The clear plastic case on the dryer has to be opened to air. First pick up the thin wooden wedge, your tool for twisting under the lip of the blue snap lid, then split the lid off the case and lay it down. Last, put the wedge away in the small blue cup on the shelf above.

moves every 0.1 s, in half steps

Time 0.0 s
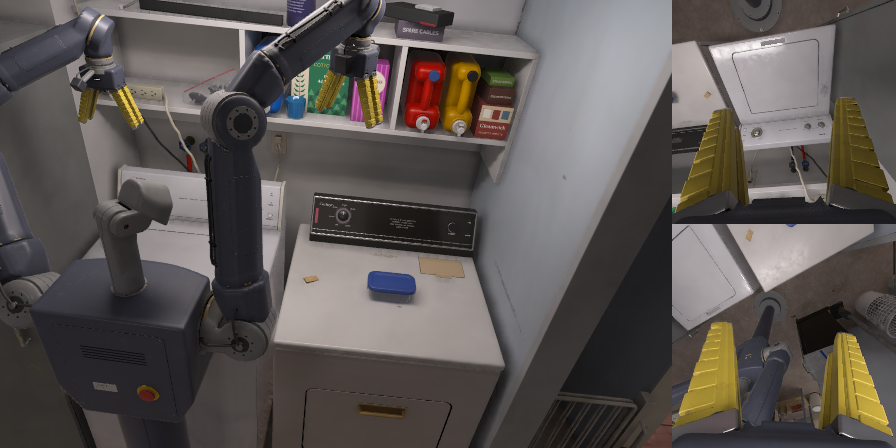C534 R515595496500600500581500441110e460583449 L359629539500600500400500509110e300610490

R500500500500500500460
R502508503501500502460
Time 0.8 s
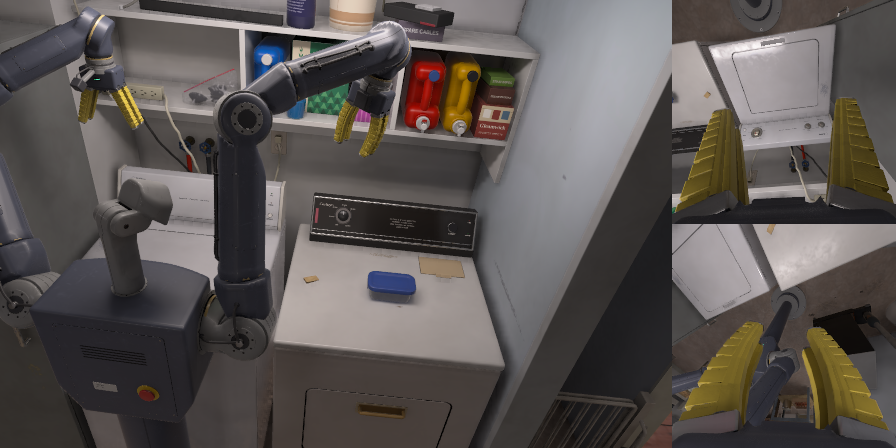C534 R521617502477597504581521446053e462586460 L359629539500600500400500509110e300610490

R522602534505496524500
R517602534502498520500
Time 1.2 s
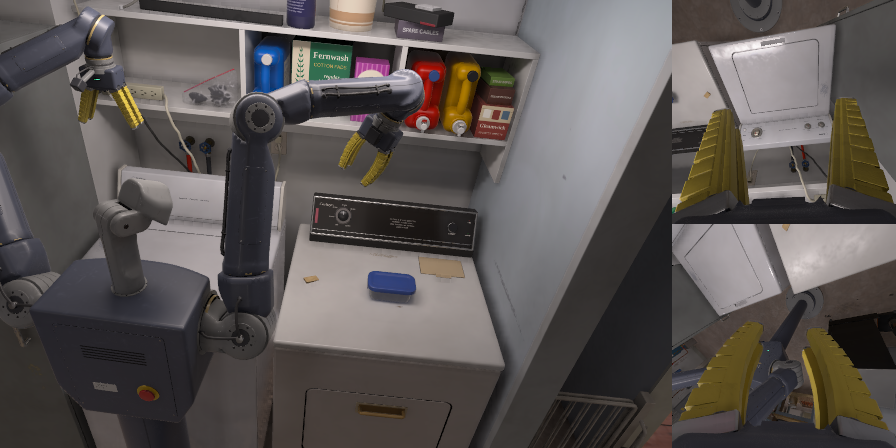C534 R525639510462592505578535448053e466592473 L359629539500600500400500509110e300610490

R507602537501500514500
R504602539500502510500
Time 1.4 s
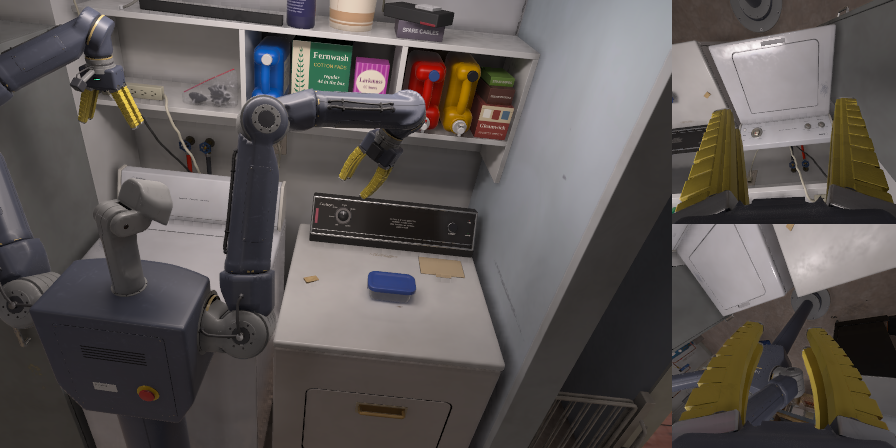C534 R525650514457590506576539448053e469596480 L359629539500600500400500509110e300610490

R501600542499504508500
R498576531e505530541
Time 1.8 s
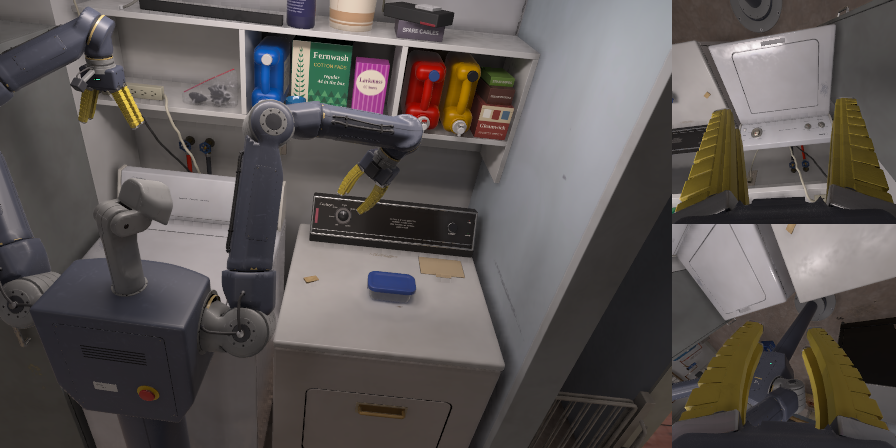C534 R525663519454589506574541446053e471601488 L359629539500600500400500509110e300610490

R499496498e529458437
Re533462434
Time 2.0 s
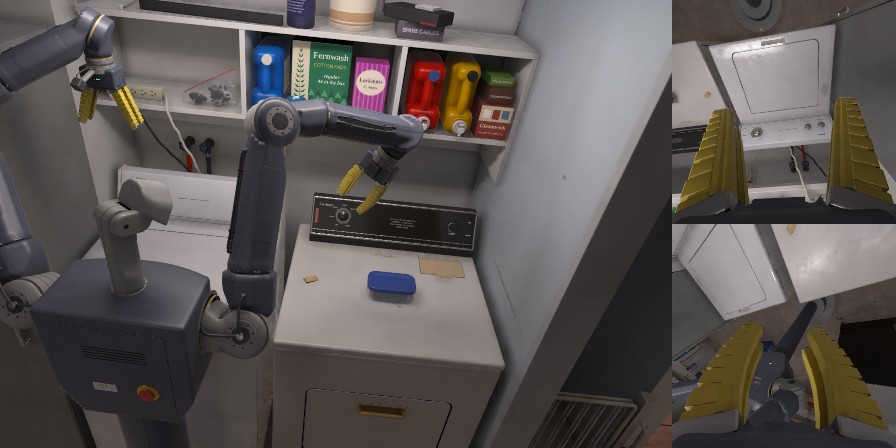C534 R525662519455589506574541446053e474597482 L359629539500600500400500509110e300610490

R500500500e539464432
Re547468429
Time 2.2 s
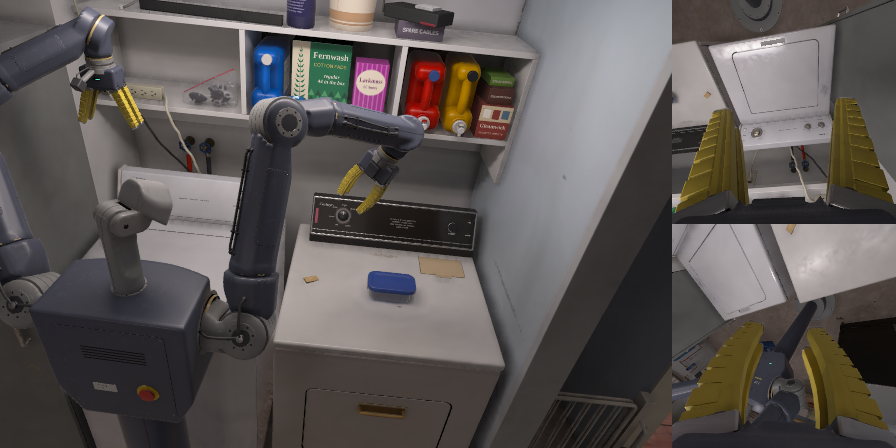C534 R525663519455589506574541446053e478593475 L359629539500600500400500509110e300610490

Re552472428
Re557478429
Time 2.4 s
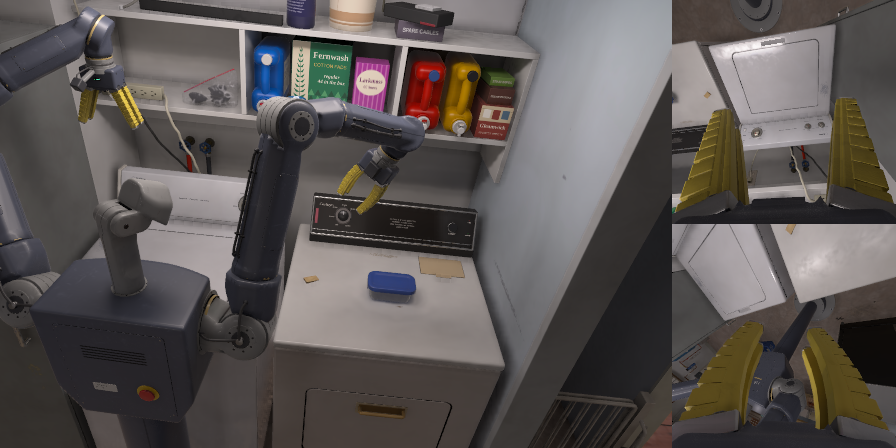C534 R525663519455589506574541446053e483590467 L359629539500600500400500509110e300610490

Re563484430
R499514506501502502500e558494451 L501502502501502502490
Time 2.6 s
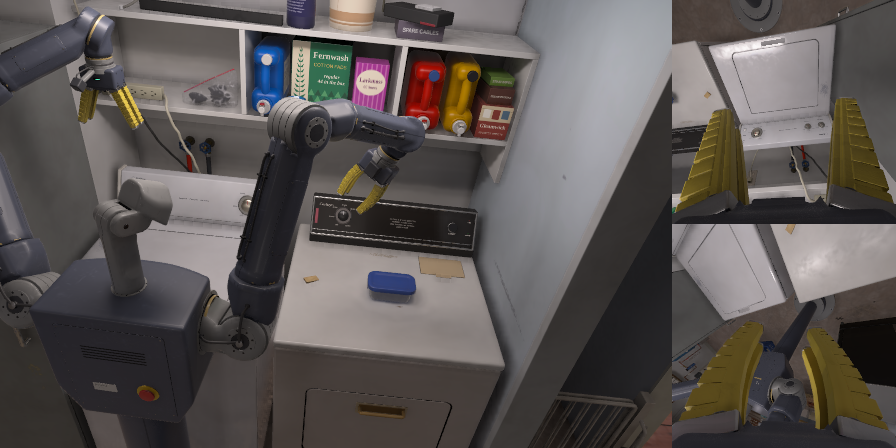C534 R525663519455589506574541446053e490588460 L359629539500600500400500509110e300610490

R495554524500504503500e534510503 L504504505501506504500
R489588540497506502500e512522551 L508510511500512507500
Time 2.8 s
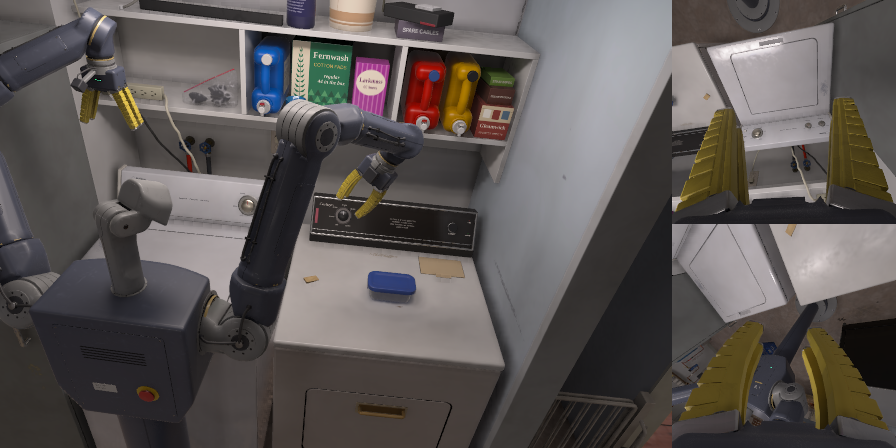C534 R525667521454589506573541445053e494589459 L359630539499600500401499511107e300609490

R485602548497506500500e494528571 L515516521503518510500
R481598546498508497500e487530574 L520522525503526515500
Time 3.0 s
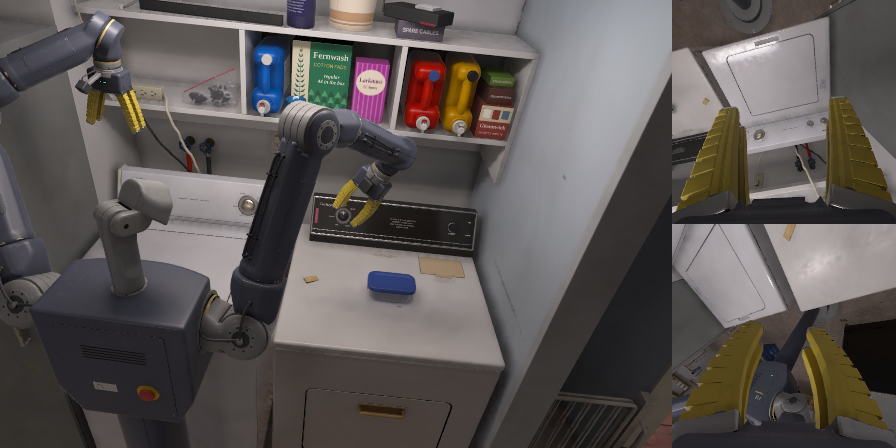C534 R522681527454589506571540442053e494592466 L361632542494600502402494519100e303609491

R478598545496510495500e478532575 L524524527506530518500
R475598548495510494500e472536577 L527526530506532518500
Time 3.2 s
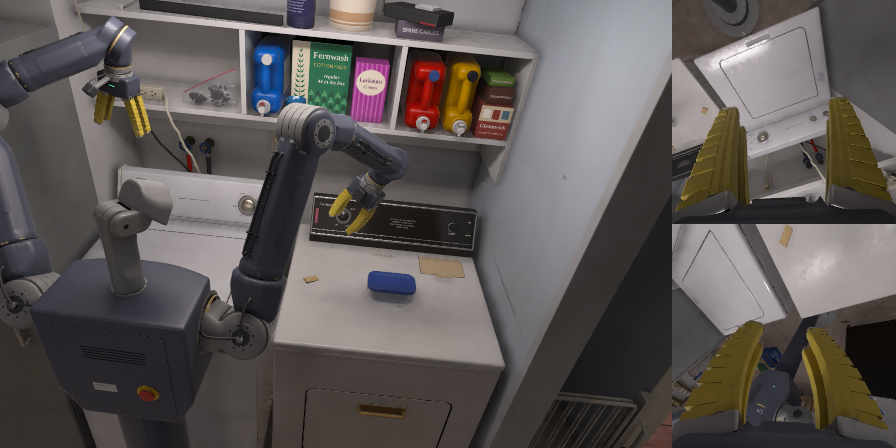C534 R520691532456590506569538439053e492595474 L364635545487599505406487530100e307608493

R474596549496512491500e462538577 L527526530506534518500
R470594547496512488500e454542576 L526526528506534515500
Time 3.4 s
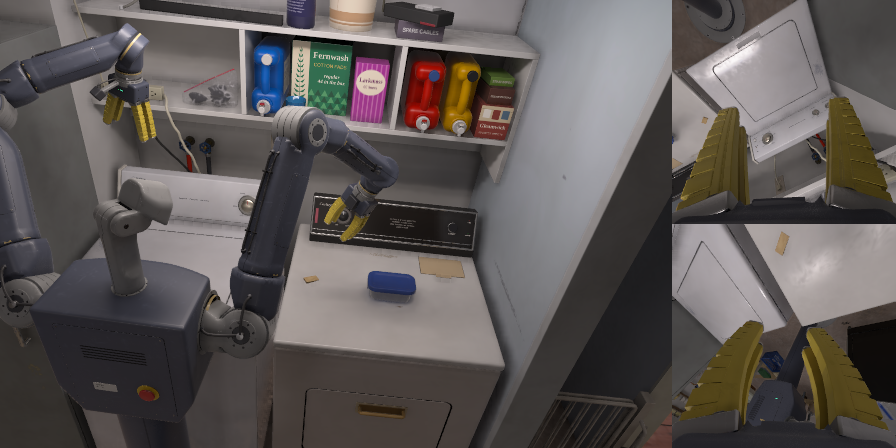C534 R517702537459591506568535435053e489600483 L367637548482598508411480542100e311607495

R466594549495514486500e446546576 L526526528506534515500
R462592550494514485500e438550575 L527528530506536515500
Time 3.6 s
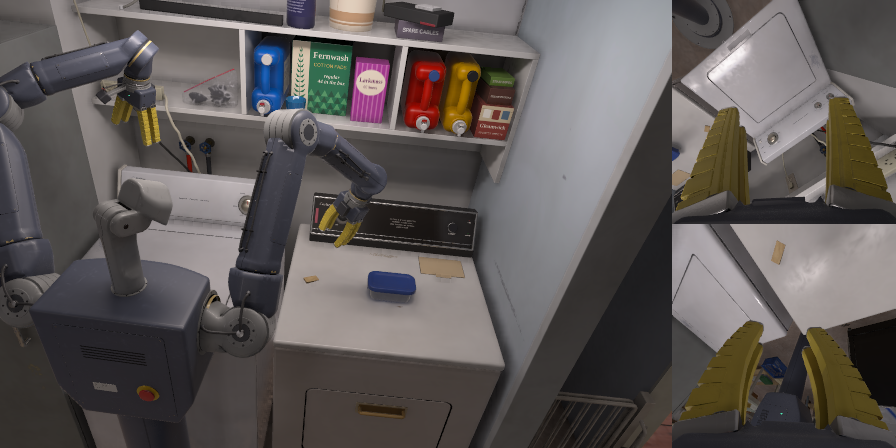C534 R513712543464593505566530431053e484605491 L370640551477597513419474552100e314607497

R462590550494514482500e428554572 L528528529506536515500
R459588549495516479500e422560569 L529526526508534514500
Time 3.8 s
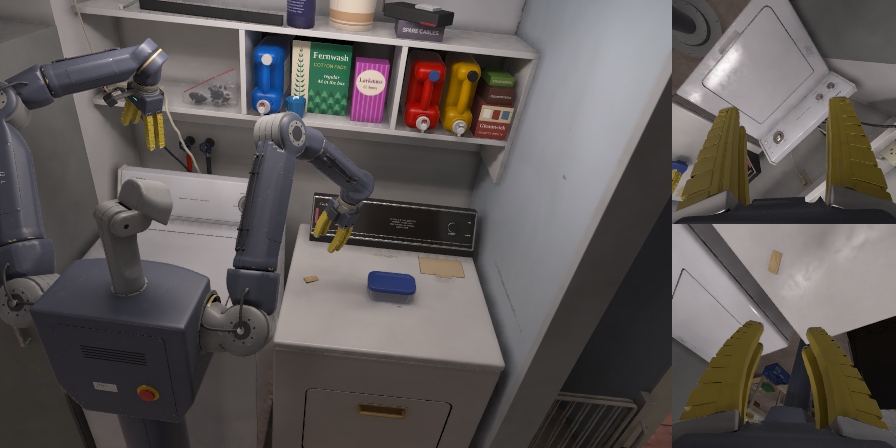C534 R509721548471595505565524427053e476611499 L373643554474595518428468562100e317607498

R458588551495518479500e414566565 L529528526507534513500
R455588550494518477500e406574561 L530530528507536513500
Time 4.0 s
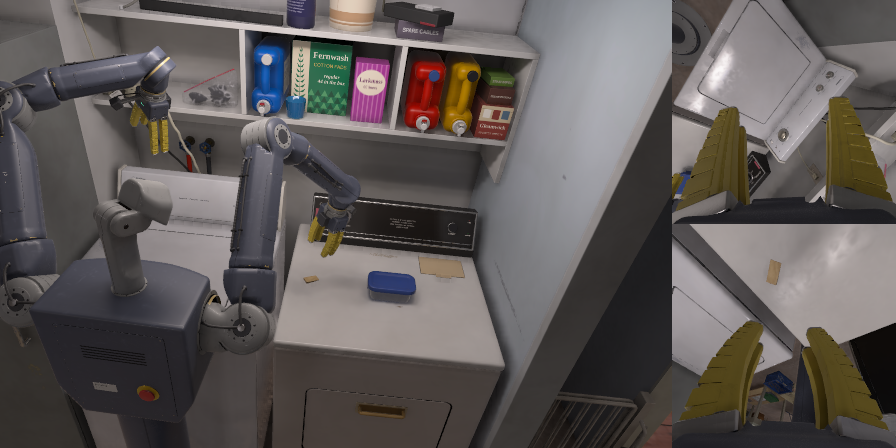C534 R505731553478598504561517422053e467618506 L376646557472593524438464570100e319608500

R453586551494516477500e401582554 L529528526507536513500
R452584550495516476500e399588548 L529528526505536511500
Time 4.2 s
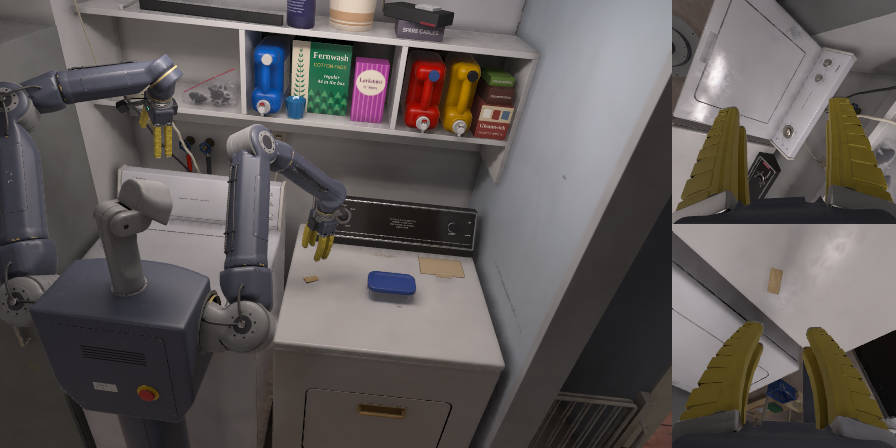C534 R500740559487599502557509419053e457627513 L379649560471591530450459576100e320609502

R454584546495516476500e405590539 L530530525505536511500
R463584537496514481500e425586532 L532530527507536510500
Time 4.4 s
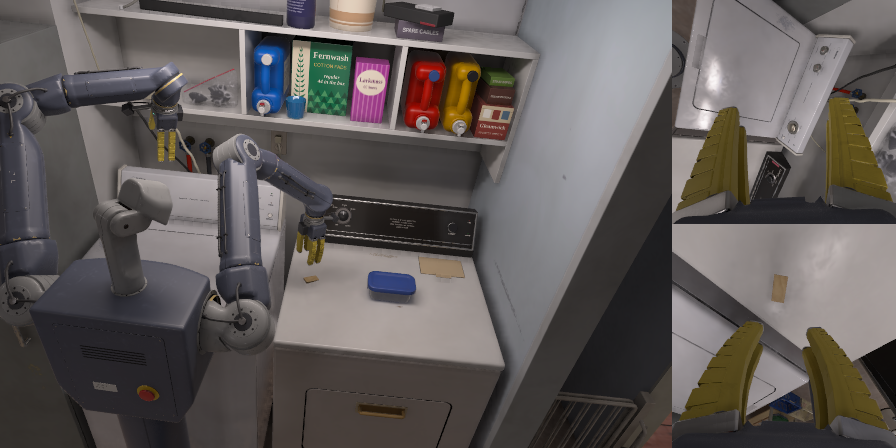C534 R495749563495600500553503415053e447636517 L382653563472589535462456581100e322611505

R474586526498510487500e454578528 L533530525507536510500
R486586515500506493500e482564526 L533530525506536508500
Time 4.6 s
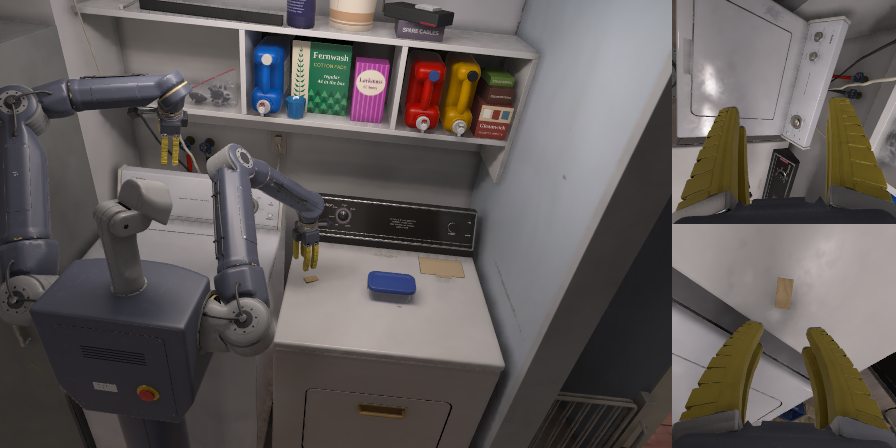C534 R492759566499600499550500414053e442645520 L386656566474587541475453585100e322612507

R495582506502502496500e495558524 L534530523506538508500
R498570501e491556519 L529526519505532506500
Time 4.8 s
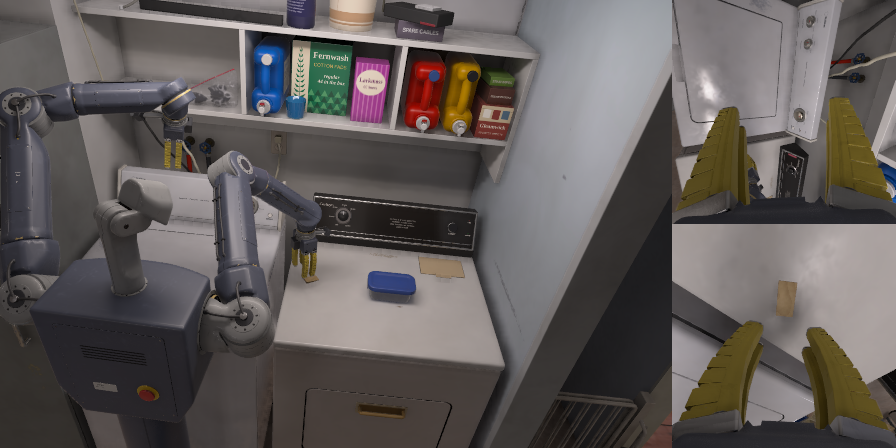C534 R492767566500600500550500413053e441652523 L389659568477586546488451586100e323615509

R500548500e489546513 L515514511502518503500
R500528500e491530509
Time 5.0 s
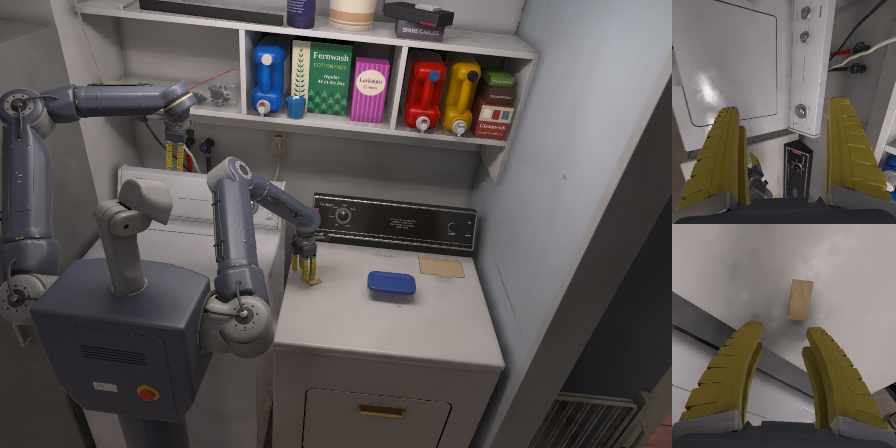C534 R492772566500600500550500413053e440657524 L391660569478585548493450586100e323616510

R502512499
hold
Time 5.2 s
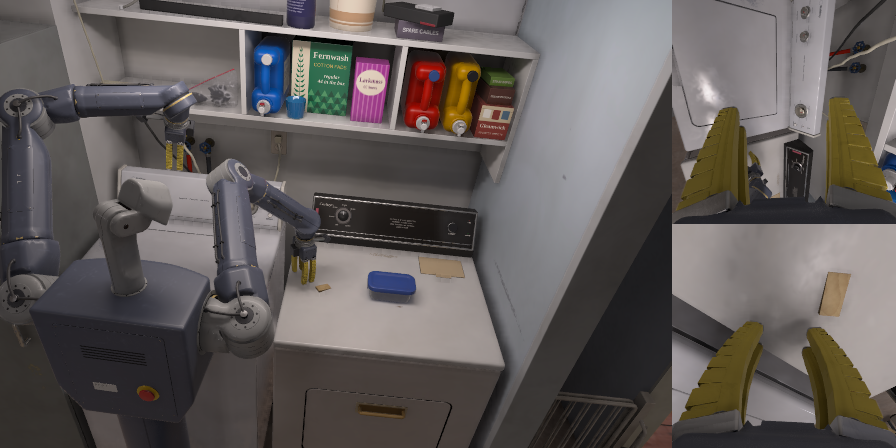C534 R492773566500600500550500413053e440659525 L390660569478585548493450586100e323616510

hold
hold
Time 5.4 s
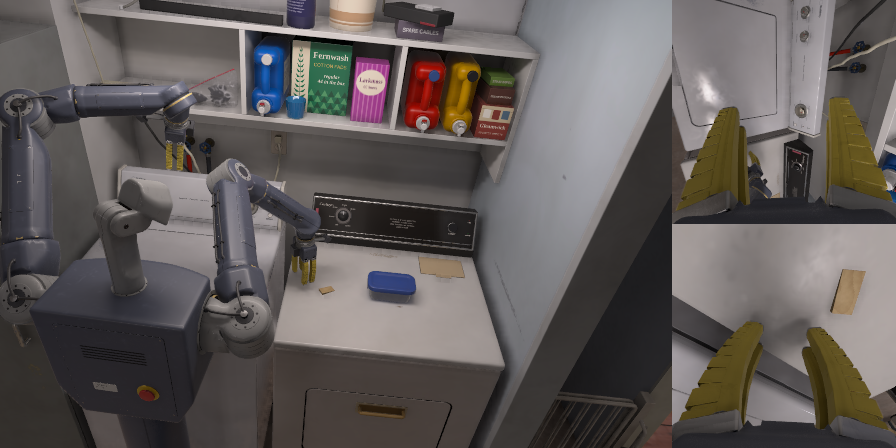C534 R492773566500600500550500413053e440659525 L391660569478585548493450586100e323616510

hold
R505496496
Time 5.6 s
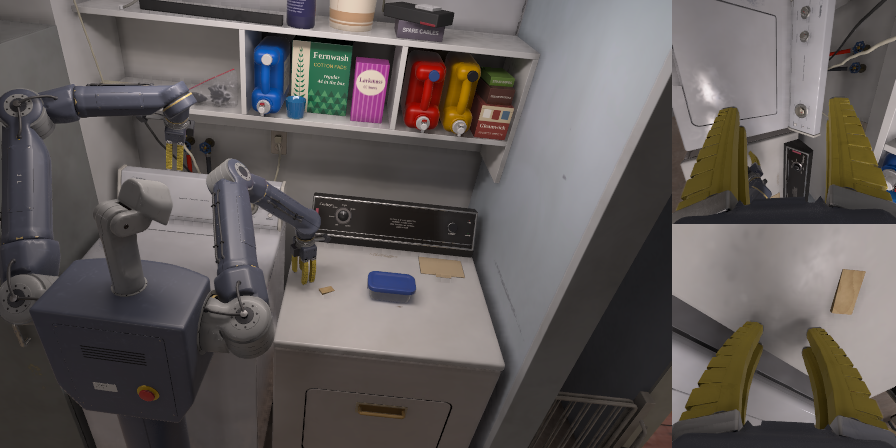C534 R492773566500600500550500413053e440659525 L390660569479585548493450586100e323616510

R513494491501498502500e500498500 L502502499
R527488483504496502500e506496501 L508506504501506502500
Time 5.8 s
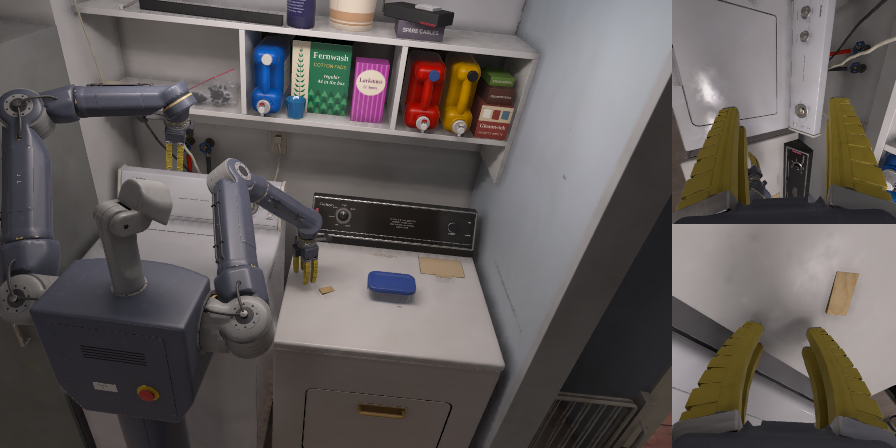C534 R494772565500600501550501414053e440658525 L391660569479585548493450586100e323616510

R538488475507494503500 L515514511504516505500
R547488469 L525524517505526506500
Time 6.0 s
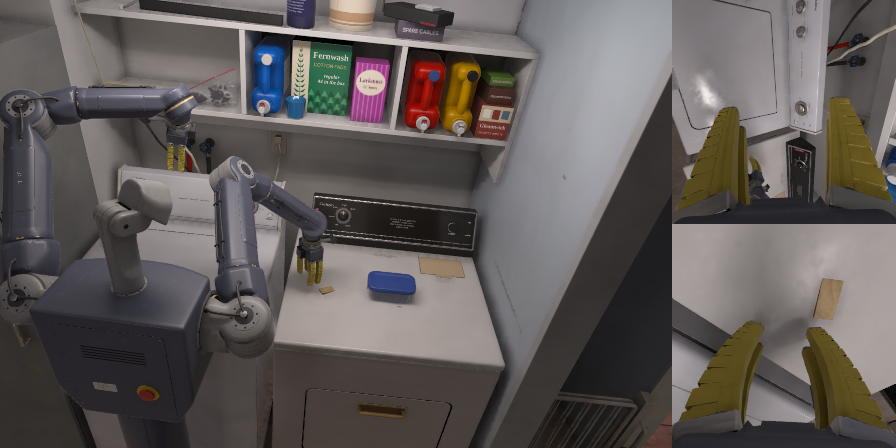C534 R497771563499600503552503415053e442657525 L392661570480584550498449586100e323617511

R547494463501498502500 L532528517506532505500
R538502467497502500500 L527526517505530504500
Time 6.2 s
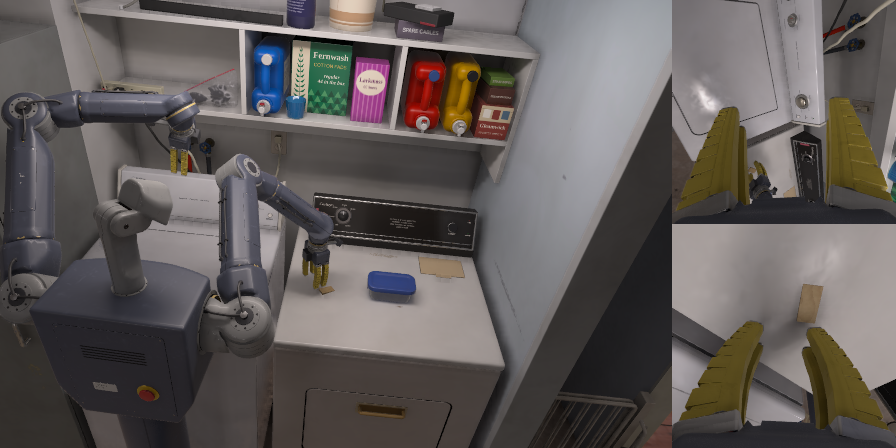C534 R504770558498600504553504415053e446655525 L396665572485582555512447584100e323619513

R526510474496504498500 L521518512504522502500
R511514482495504496500 L512510506501512502500
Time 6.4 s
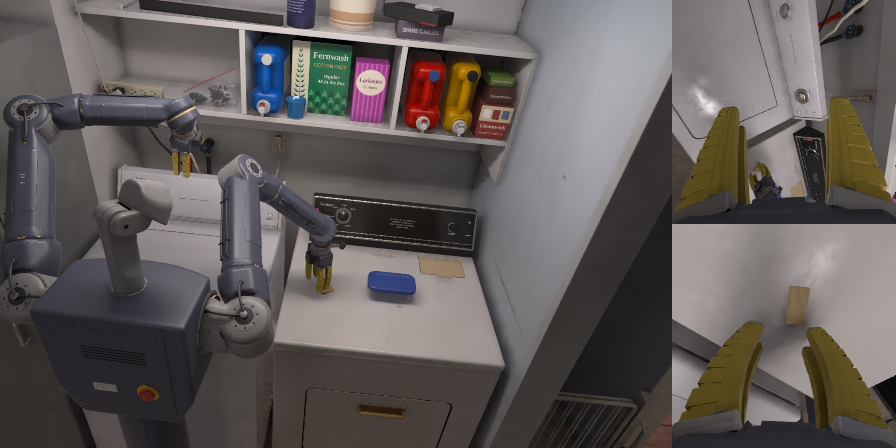C534 R506771555499600502551503414053e448655526 L398667573488582556518446582100e323621515

R503512490495504496500
R500508497
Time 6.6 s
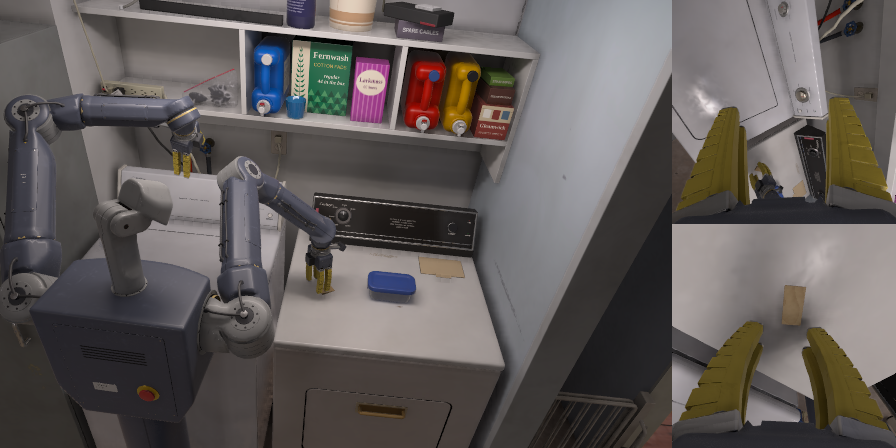C534 R506772555500600501550501414053e447657526 L398667573488582556519446582100e323621515

hold
hold
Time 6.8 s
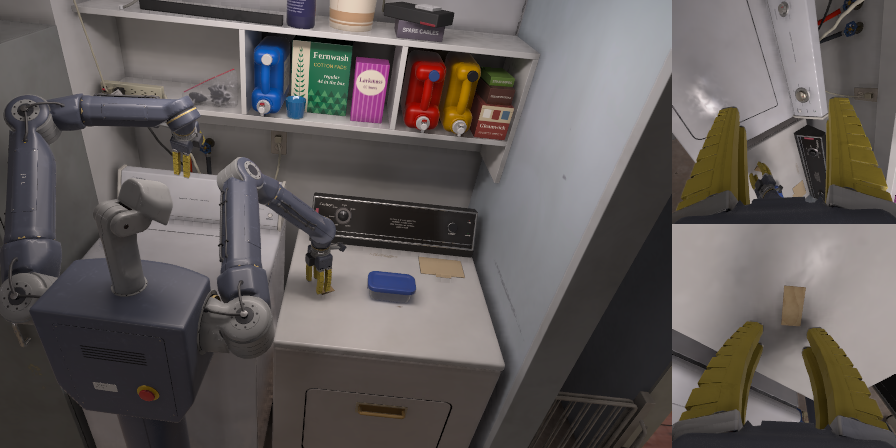C534 R506773555500600500550500413053e446657526 L398667573488582556519446582100e323621515

hold
R500506497498500501487
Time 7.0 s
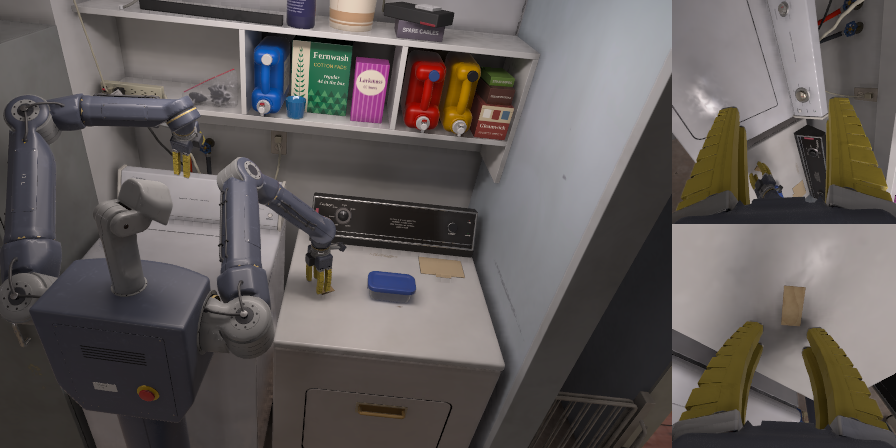C534 R506773555500600500550500413053e446657526 L398667573488582556519446582100e323621515

R503514493498498501500 L500502500500502500500
R506522491e514506505 L508508504501508502500
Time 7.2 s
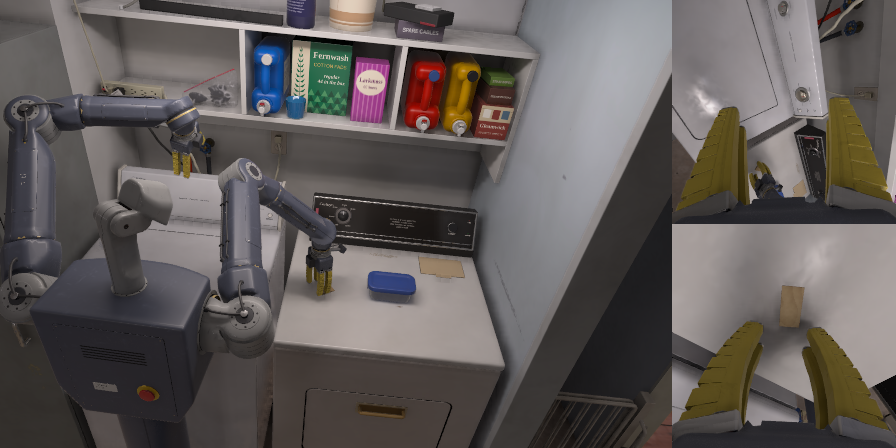C534 R506774554500600500551500414051e447658527 L398667573489582556520446582100e322622515

R504528492500496500500e516510505 L516514508503514500500
R503530493 L520516510504518502500
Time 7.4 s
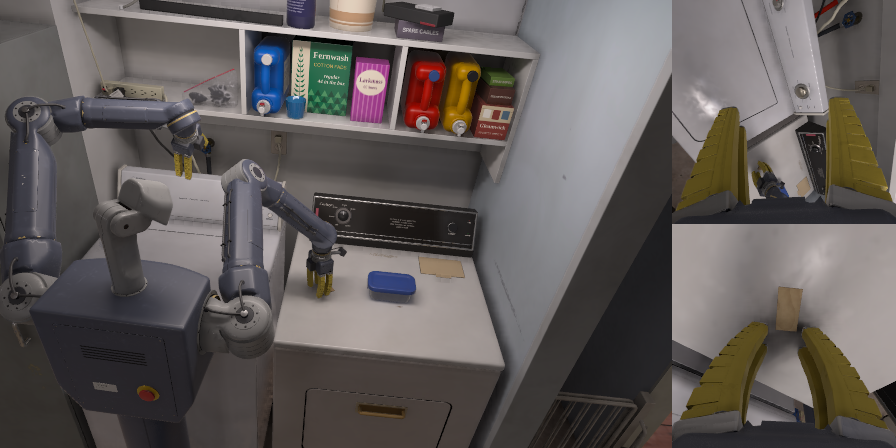C534 R507777553500600500552500414041e449659527 L400669574491581557523446581100e322623516

R499524496500498500483 L517514510504518502500
R500514497 L511510505501512502500
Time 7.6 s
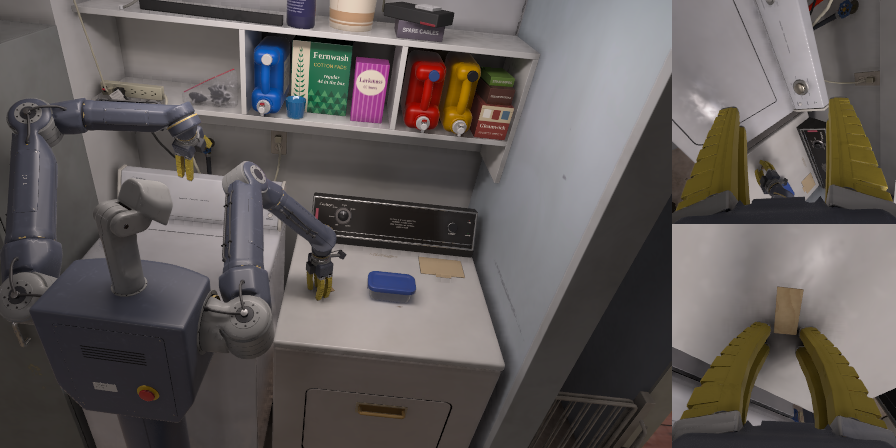C534 R507780552500600499552500415029e450661528 L402670575495580559530445578100e322624518

R502508499
R503504500500500500495 L500500500
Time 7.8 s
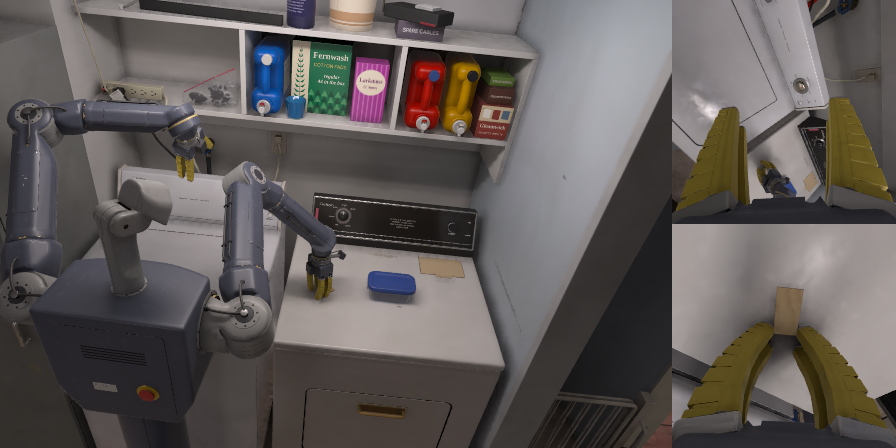C534 R507780552500600500553500415026e450661528 L402671575495580559531445577100e322625518

hold
R500504500
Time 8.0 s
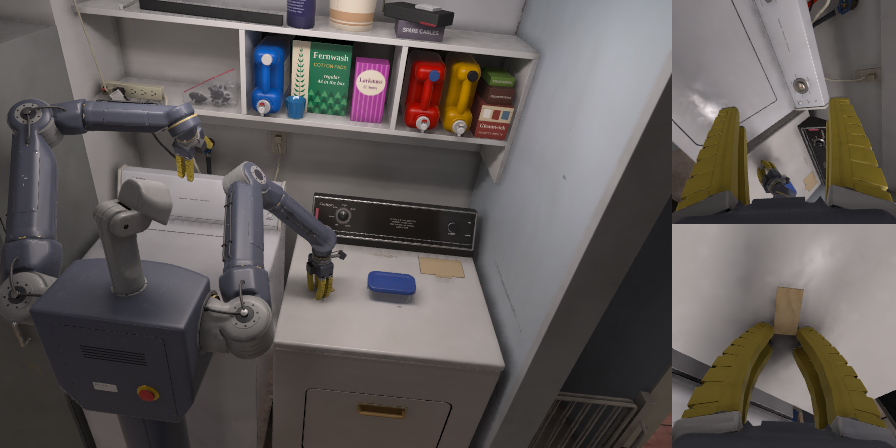C534 R507780552500600500553500415026e450661528 L402671575495580559531445577100e322625518

hold
hold
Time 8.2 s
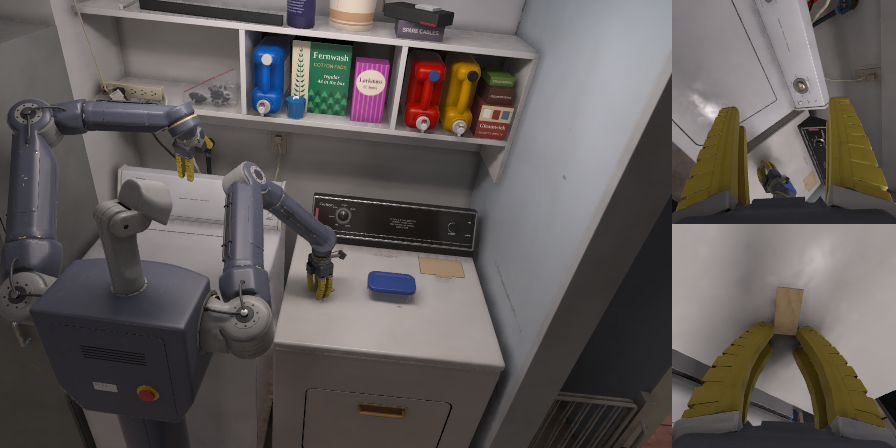C534 R507780552500600500553500415026e450661528 L402671575495580559531445577100e322625518

R499498498 L508506504503508500500
R499490498 L517516507503516500500
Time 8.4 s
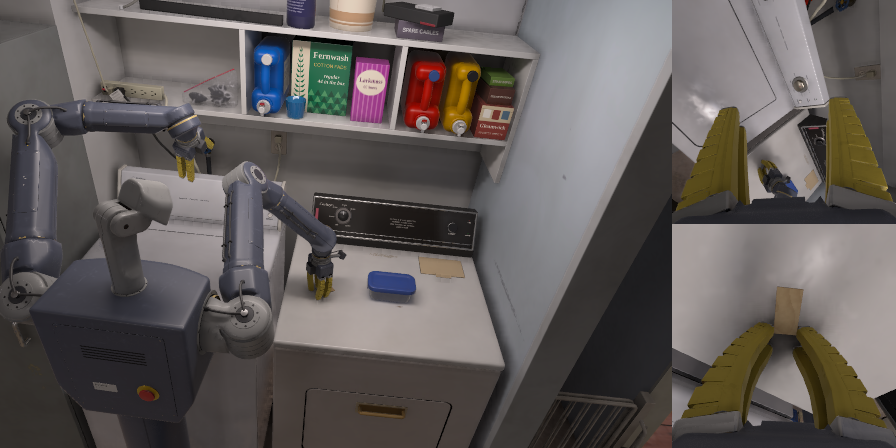C534 R507780552500600500553500415026e450661528 L403672576497580560534444576100e322625518

R500468500500496500500 L528526512504526502500
R501444502500492500500e497456485 L536532516505532504500
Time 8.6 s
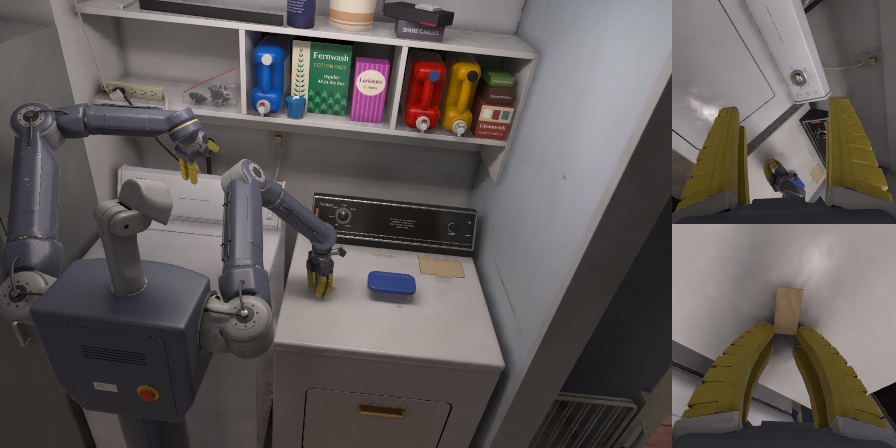C534 R507775552500600500554500416026e449659527 L407675577503579561542444571100e321628520

R504424502500486500500e500440480 L539534516507536503500
R511418502500482500500e504436478 L541536515506538501500
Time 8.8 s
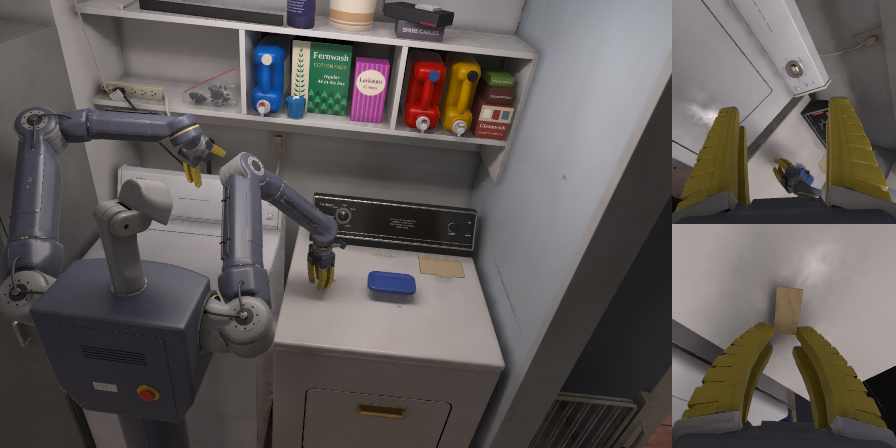C534 R508767553500600500559500419026e449653525 L411678579510578562552443563100e321632522

R533430501502480499500 L539536513507538500500
R556450502503478498500 L542536514507538500500
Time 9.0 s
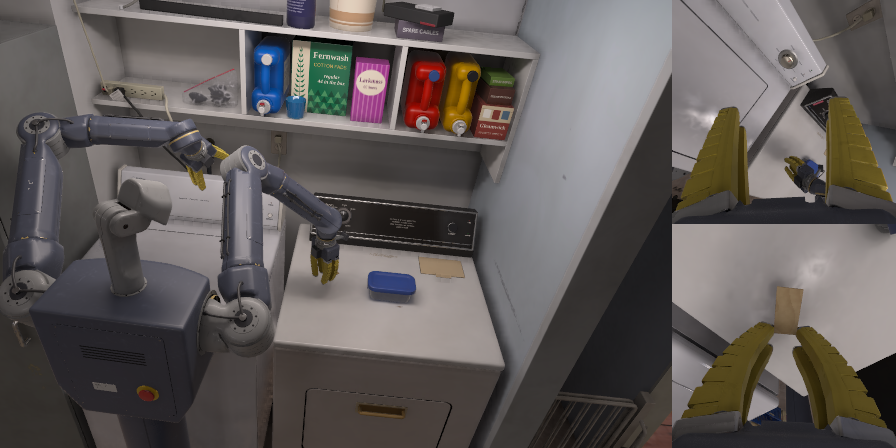C534 R510761553501600501563500423026e450647523 L414681580516577562558442557100e320636525

R580472504506478498500e569472497 L545538512507538500500
R595488505509478496500e577490504 L544538510506538498500
